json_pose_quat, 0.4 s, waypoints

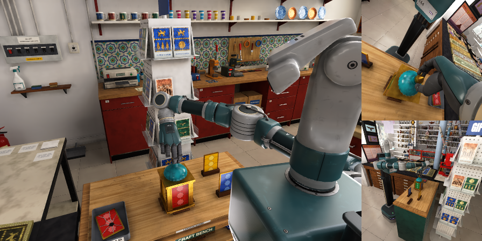R 481 182 1028, 0 0 -100, -100 -7 0, 24, tips 15 24 124, 24 63 126, 7 64 126, -10 40 66, -21 39 60. Base. Camera -198 266 1482, 91 -15 -40, -17 -99 -2
{"arm": {"position": [0.481, 0.182, 1.028], "rotation": [0.000, -0.730, 0.683, 0.000], "gripper": 0.024, "thumb": [0.015, 0.024, 0.124], "index": [0.024, 0.063, 0.126], "middle": [0.007, 0.064, 0.126], "ring": [-0.010, 0.040, 0.066], "little": [-0.021, 0.039, 0.060]}, "base": [0.000, 0.000, 0.000]}

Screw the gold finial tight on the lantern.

{"arm": {"position": [0.482, 0.182, 1.027], "rotation": [-0.001, -0.727, 0.686, 0.000], "gripper": 0.006, "thumb": [0.017, 0.043, 0.119], "index": [0.023, 0.055, 0.123], "middle": [0.006, 0.053, 0.122], "ring": [-0.010, 0.040, 0.063], "little": [-0.021, 0.039, 0.056]}}
